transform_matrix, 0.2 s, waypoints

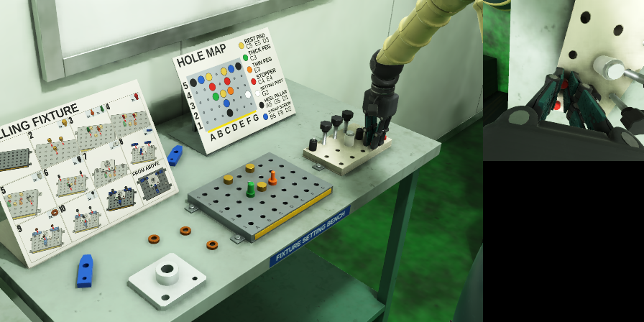R 464 -701 43, 0 0 -100, 91 -41 0, 12. Camera 290 883 913, 29 -80 -53, -93 -36 3
matrix: 0.405 0.914 0.003 0.464 0.914 -0.405 0.000 -0.701 0.001 0.003 -1.000 0.043; gripper: 0.012

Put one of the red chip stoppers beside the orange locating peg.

matrix: 0.416 0.910 0.007 0.468 0.910 -0.416 -0.001 -0.697 0.002 0.007 -1.000 0.069; gripper: 0.000
